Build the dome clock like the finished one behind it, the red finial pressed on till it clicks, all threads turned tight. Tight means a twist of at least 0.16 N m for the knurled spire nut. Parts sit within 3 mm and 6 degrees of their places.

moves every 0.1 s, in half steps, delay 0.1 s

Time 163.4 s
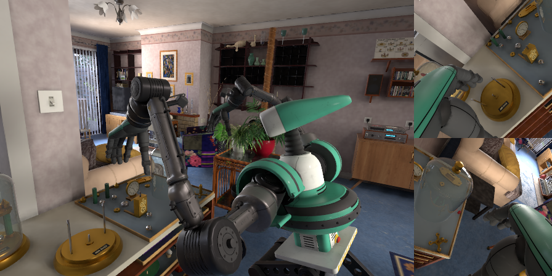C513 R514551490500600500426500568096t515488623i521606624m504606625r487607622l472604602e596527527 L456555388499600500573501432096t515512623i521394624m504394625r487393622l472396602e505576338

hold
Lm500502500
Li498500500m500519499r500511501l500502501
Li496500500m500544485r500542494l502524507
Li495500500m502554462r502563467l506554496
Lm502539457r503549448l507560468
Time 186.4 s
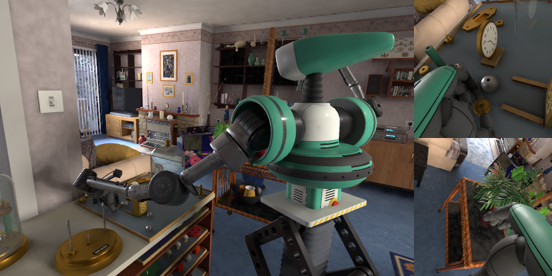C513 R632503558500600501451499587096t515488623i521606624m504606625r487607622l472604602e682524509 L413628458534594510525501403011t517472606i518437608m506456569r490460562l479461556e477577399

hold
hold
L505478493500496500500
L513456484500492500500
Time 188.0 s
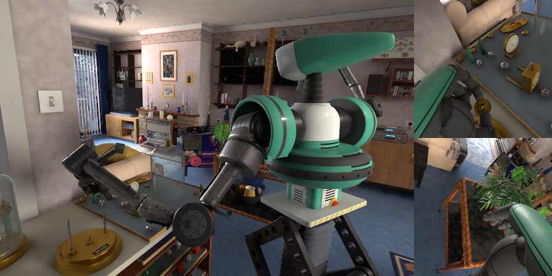C513 R632503558500600501451499587096t515488623i521606624m504606625r487607622l472604602e682524509 L422595417527593523561502420010t518471606i518437608m506455563r490457556l478458551e496584367

L491502484t499499499i500504498
L498502495t499501500i500503499m500500501r500500501l501501501
Lm500500502r500501502
Lt499500499l501501502
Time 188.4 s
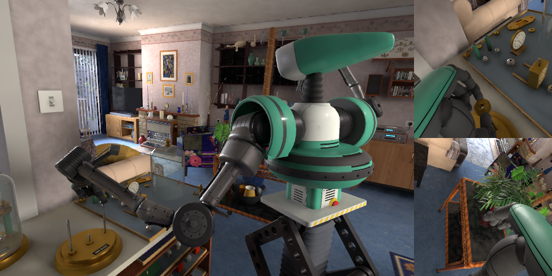C513 R632503558500600501451499587096t515488623i521606624m504606625r487607622l472604602e682524509 L420595414526593524562503422011t517472607i518437608m506455564r490457557l478458551e496583366

L500500500498500499500m500500502
L500504500496498499500
L500508500493498497500
L500510500493500497500
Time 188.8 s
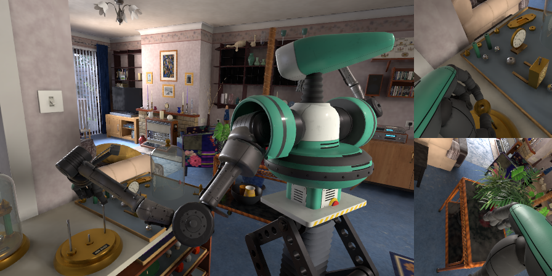C513 R632503558500600501451499587096t515488623i521606624m504606625r487607622l472604602e682524509 L420596414527594522563501422011t517472606i518437607m506455566r490458558l479459553e496583366

L500508500
L500508500498500499500
L500508500
L500508500
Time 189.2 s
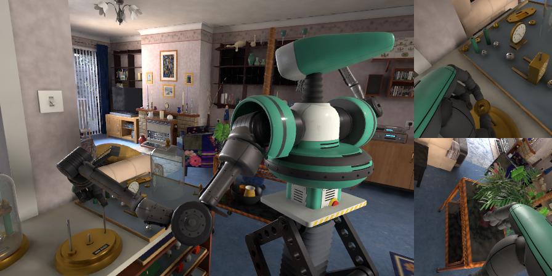C513 R632503558500600501451499587096t515488623i521606624m504606625r487607622l472604602e682524509 L420598414528594520563497422011t517472606i518437607m506455566r490458558l479459553e495582366

L500508500
Lt500499499m500501501r500500501l500500501
hold
L500500500
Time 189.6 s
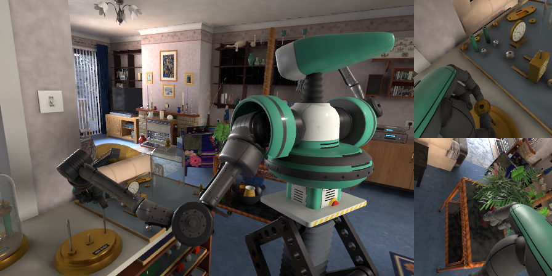C513 R632503558500600501451499587096t515488623i521606624m504606625r487607622l472604602e682524509 L420600414528594519563497422011t517472606i518437607m506456567r490458559l479459553e496583366

hold
L500502500
L500514500
L500532500
L501548498
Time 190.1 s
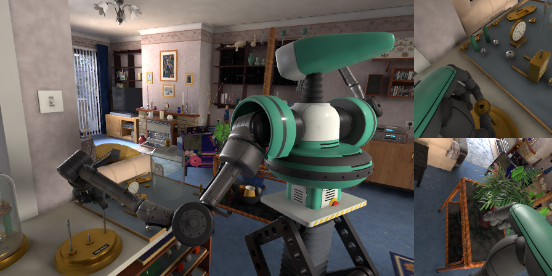C513 R632503558500600501451499587096t515488623i521606624m504606625r487607622l472604602e682524509 L420601414528594520563497422011t517472606i518437608m506456567r490458559l479459554e496583366

L501560498
L500566500
L500568500
L500560500t501499500
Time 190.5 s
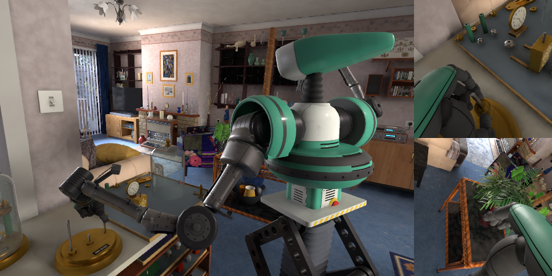C513 R632503558500600501451499587096t515488623i521606624m504606625r487607622l472604602e682524509 L420613414528594520563497422011t517472606i518437608m506456567r490458559l479459554e499586367

L500548500
L500532500
L500522500500500500500i500502499
L500512500t500500499i500501500
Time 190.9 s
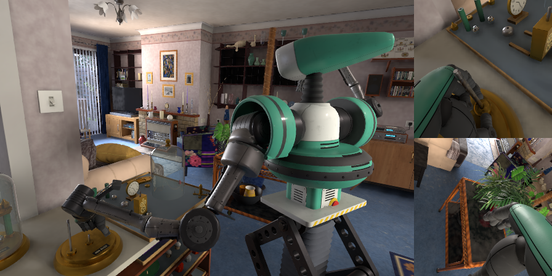C513 R632503558500600501451499587096t515488623i521606624m504606625r487607622l472604602e682524509 L420624414528594520563497422011t518472607i518437608m506456567r490458559l479459554e501588369

Lt500501500i500499500
L500502500i500499500
L500500500t499502500i500498500
Lt499503500i500497500
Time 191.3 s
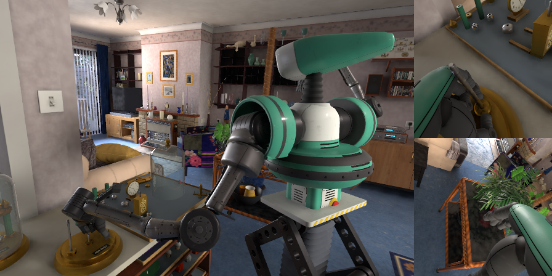C513 R632503558500600501451499587096t515488623i521606624m504606625r487607622l472604602e682524509 L420626414528594520563497422012t518473607i518436608m506456567r490458559l479459554e501588369

Lt499506500i499493500m500500501r500500501l500500501
Lt500503500m500500504r500500502l500500502
Lt500501500m500500505
Lm500500505r500500502l500500502
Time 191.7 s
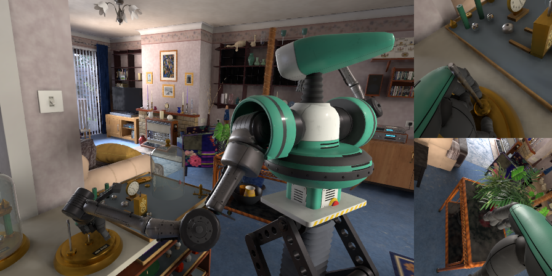C513 R632503558500600501451499587096t515488623i521606624m504606625r487607622l472604602e682524509 L420626414528594520563497422020t517478607i517430608m506456568r490458560l478459555e501588369

L500488500
L500472500m500500502r499500502l500500502
L500450500
L500432500r500500502
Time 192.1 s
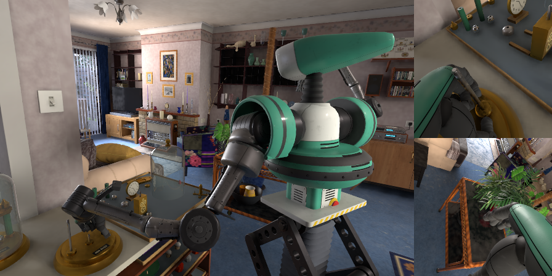C513 R632503558500600501451499587096t515488623i521606624m504606625r487607622l472604602e682524509 L420623414528594520563497422020t517478607i517429608m506457573r490458563l478459557e501588368

L500414500l500501501
L500400500r500501501
L502406501r500501501
L500424500l501501501
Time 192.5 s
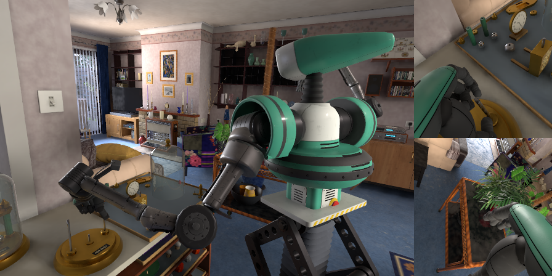C513 R632503558500600501451499587096t515488623i521606624m504606625r487607622l472604602e682524509 L420605414528594520563498422020t517478607i517429608m506457574r490458565l478460559e497584366

L500454500r500501501
hold
L500498500
hold
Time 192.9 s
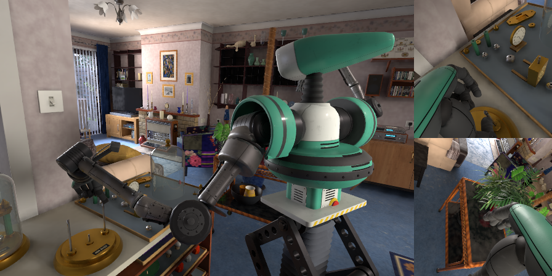C513 R632503558500600501451499587096t515488623i521606624m504606625r487607622l472604602e682524509 L420595414528594519563497422020t517478607i517429608m506457574r490460566l479461560e495582366

hold
Lt500501502i499498504
Lt501508511i498489513
Lt501520517i498476516
Lt501529513i500474511
Lt500525504i501480502
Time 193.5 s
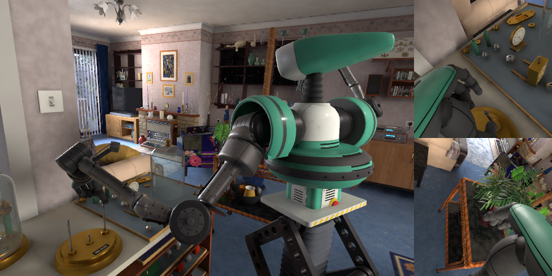C513 R632503558500600501451499587096t515488623i521606624m504606625r487607622l472604602e682524509 L420595414528594520563497422037t518487619i514415622m506457574r490460566l479461560e494582366

Lt497514499
hold
hold
hold
